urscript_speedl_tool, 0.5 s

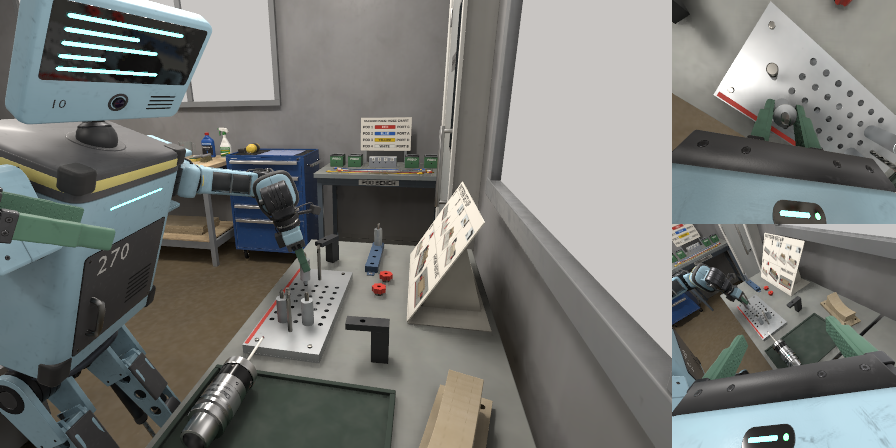R -269 118 367, 63 43 64, 71 -1 -70, 110. L -95 427 933, 30 95 6, 20 0 -98, 27. Base. Camera 508, -1 32 95, 100 2 0

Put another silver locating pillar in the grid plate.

speedl(in_tool([0.000, 0.000, 0.000, 0.00, 0.00, 0.00]), a=5) # right
rq_move(0) # right
speedl(in_tool([-0.006, 0.001, 0.022, 0.00, 0.00, 0.00]), a=5) # left
rq_move(255) # left
set_base([0.000, 0.000, 0.000])
